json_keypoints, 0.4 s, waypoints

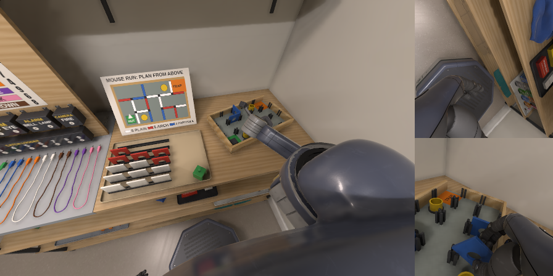R 428 -460 935, 39 -13 -91, 2 -99 15, 20, tips 15 29 124, 24 64 125, 6 65 125, -9 40 66, -22 39 59. L 98 250 686, 6 -99 -14, -40 -15 90, 96, tips 15 12 123, 21 -106 124, 4 -106 125, -13 -107 122, -28 -104 102. Base. Head -25 52. Camera 99 -32 1466, 55 -26 -79, -42 -91 0
{"right": {"points": [381.3, -444.9, 1045.0, 427.1, -440.5, 932.4, 427.9, -480.2, 938.3], "thumb": [15.4, 29.2, 124.0], "index": [23.9, 64.2, 125.3], "middle": [6.0, 64.6, 125.2], "ring": [-9.5, 40.5, 65.8], "little": [-21.7, 39.4, 59.1]}, "left": {"points": [90.4, 369.1, 702.8, 74.9, 241.6, 738.5, 121.4, 259.4, 633.7], "thumb": [15.0, 12.0, 123.1], "index": [21.1, -105.7, 124.2], "middle": [4.0, -106.2, 125.3], "ring": [-12.6, -106.9, 121.5], "little": [-28.2, -104.4, 102.2]}, "base": [0.0, 0.0, 0.000], "head": [-0.435, 0.913]}

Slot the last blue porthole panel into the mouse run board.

{"right": {"points": [375.6, -461.5, 1053.0, 423.5, -440.3, 943.2, 425.6, -480.1, 943.7], "thumb": [15.3, 30.0, 124.0], "index": [23.8, 64.2, 125.3], "ring": [-9.6, 40.5, 65.2], "little": [-21.1, 39.4, 58.6]}, "left": {"points": [90.4, 369.1, 702.6, 74.9, 241.7, 738.4, 121.5, 259.3, 633.6]}, "base": [0.0, 0.1, 0.000]}
